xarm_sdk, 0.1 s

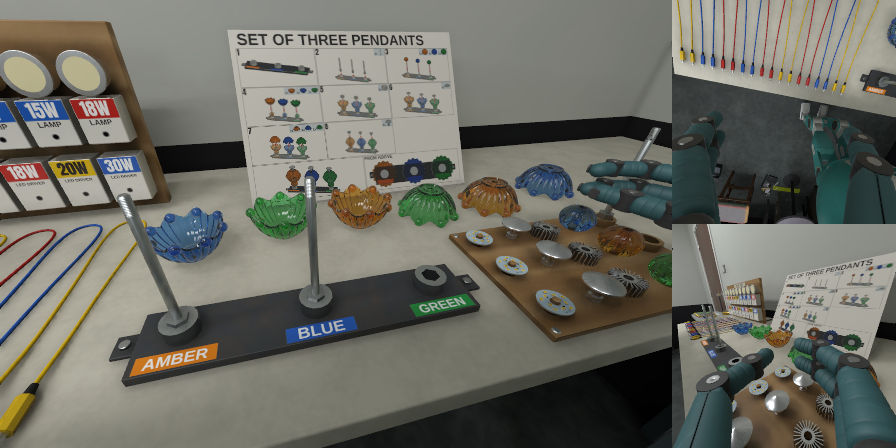R 368 -389 114, 73 68 -1, 68 -73 0, 22, tips 0 -20 146, 12 19 147, -12 19 147. L 335 372 292, 0 0 -100, 7 -100 0, 126, tips 0 75 145, 12 -74 147, -12 -74 147. Base. Head -18 32. Camera 193 -27 242, 80 -26 -53, -31 -95 0
right.set_servo_cartesian([367.7, -388.5, 113.6, -172.1, -89.2, 35.2])
right.set_gripper_position(147)
right.move_thumb(0.0, -20.0, 145.8)
right.move_index(11.5, 18.9, 146.8)
right.move_middle(-11.5, 18.9, 147.0)
left.set_servo_cartesian([335.1, 372.0, 292.0, 179.9, 0.1, 4.0])
left.set_gripper_position(850)
left.move_thumb(0.0, 75.1, 145.4)
left.move_index(11.5, -74.1, 146.5)
left.move_middle(-11.5, -74.1, 146.5)
base.move(0.0, 0.0, 0.0)
head.move(-17.9, 32.3)

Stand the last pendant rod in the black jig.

right.set_servo_cartesian([369.2, -453.1, 113.5, -147.9, -89.4, 12.0])
right.move_thumb(0.0, -20.1, 145.8)
right.move_index(11.5, 18.6, 146.7)
right.move_middle(-11.5, 18.2, 147.0)
left.set_servo_cartesian([335.2, 371.8, 292.1, 180.0, 0.1, 4.0])
base.move(-0.1, 0.0, 0.0)
